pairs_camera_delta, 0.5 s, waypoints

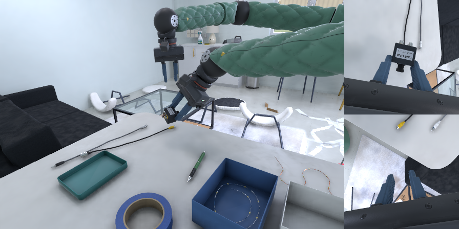R -6 -145 785, 8 90 43, -99 12 -8, 30. L 12 -9 668, -55 69 47, -43 -72 55, 39. Camera 364, -5 -91 -41

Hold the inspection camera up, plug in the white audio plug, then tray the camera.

R: position x=-78 y=+81 z=-29 rotation rx=+4.2 ry=+39.3 rz=+18.7 | L: position x=+1 y=+0 z=+0 rotation rx=+0.0 ry=+0.0 rz=-0.1 grip=-10
